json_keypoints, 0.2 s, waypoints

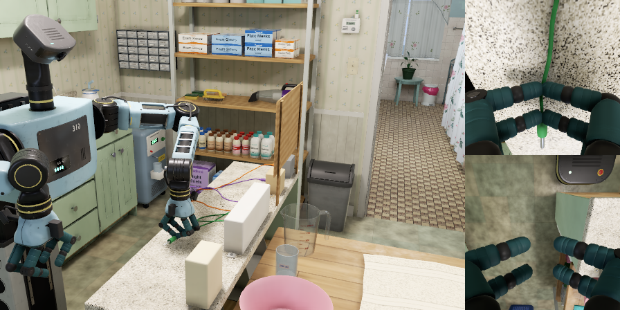R 327 -342 1051, 0 0 -100, -1 100 0, 22, tips 19 -20 109, 19 19 109, -19 19 109, -19 -19 109. L 382 138 882, -1 -6 -100, 99 -16 0, 0, tips 19 6 109, 19 -7 109, -19 -7 108, -19 6 108. Base. Camera 925 -919 1563, -32 89 -33, 94 34 1
{"right": {"points": [327.3, -342.4, 1171.2, 327.4, -363.5, 1051.2, 327.0, -321.1, 1051.2], "thumb": [18.6, -19.5, 108.7], "index": [18.6, 19.0, 108.9], "middle": [-18.6, 19.4, 108.9], "ring": [-18.6, -19.3, 109.1]}, "left": {"points": [382.2, 145.4, 1001.7, 391.4, 136.6, 881.9, 371.6, 139.8, 881.9], "thumb": [18.6, 5.8, 108.8], "index": [18.6, -6.6, 108.6], "middle": [-18.6, -7.0, 108.3], "ring": [-18.6, 6.2, 108.2]}, "base": [0.0, 0.0, 0.000]}

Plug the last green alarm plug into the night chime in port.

{"right": {"points": [328.4, -341.9, 1171.3, 327.5, -363.1, 1051.3, 327.1, -320.5, 1051.3], "thumb": [18.6, -19.6, 108.7], "index": [18.6, 19.2, 109.0], "middle": [-18.6, 19.7, 109.0], "ring": [-18.6, -19.4, 109.5]}, "left": {"points": [382.8, 146.0, 1001.3, 391.6, 136.7, 881.6, 371.9, 139.8, 881.5], "thumb": [18.6, -0.7, 103.8], "index": [18.6, 2.9, 101.1], "middle": [-18.6, 2.5, 101.3], "ring": [-18.6, -2.2, 101.7]}, "base": [0.0, -0.4, 0.000]}
